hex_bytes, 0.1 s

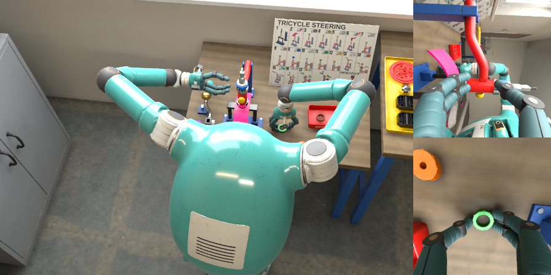R 207 1687 1070, 0 100 0, -100 0 2, 31, tips 0 -24 144, 12 24 146, -12 24 146. L -24 1486 1155, 99 2 -16, 1 -100 -1, 42, tips 0 30 146, 12 -29 147, -12 -29 147. Base. Camera 1704, -6 85 52, 100 7 0

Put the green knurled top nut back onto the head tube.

800800800800800800E2C800800800800800800800800800800800800800800800AA8800800800800800800800800800800800800
